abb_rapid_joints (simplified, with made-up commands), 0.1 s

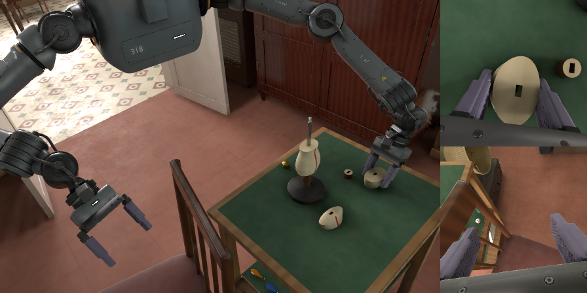R joints 16 68 -24 118 -43 -23 -98, 531 -304 230, 67 30 -68, 41 -91 0, 94. L joints 74 36 -133 35 -27 55 -146, 579 424 25, 3 -46 -89, -100 -7 0, 56. Torso joints 471. Base. Camera 1032 -280 820, -71 31 -63, 49 86 -12
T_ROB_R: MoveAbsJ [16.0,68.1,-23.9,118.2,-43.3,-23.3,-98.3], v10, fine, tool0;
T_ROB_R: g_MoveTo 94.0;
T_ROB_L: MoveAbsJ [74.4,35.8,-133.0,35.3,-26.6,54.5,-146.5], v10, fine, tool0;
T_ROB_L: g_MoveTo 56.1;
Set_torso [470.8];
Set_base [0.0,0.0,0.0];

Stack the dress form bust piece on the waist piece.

T_ROB_R: MoveAbsJ [16.1,68.0,-24.0,118.1,-43.3,-23.3,-98.4], v10, fine, tool0;
T_ROB_L: MoveAbsJ [76.1,36.8,-133.2,37.4,-27.5,53.8,-146.7], v100, fine, tool0;
T_ROB_L: g_MoveTo 43.6;
Set_base [0.0,-0.1,0.0];
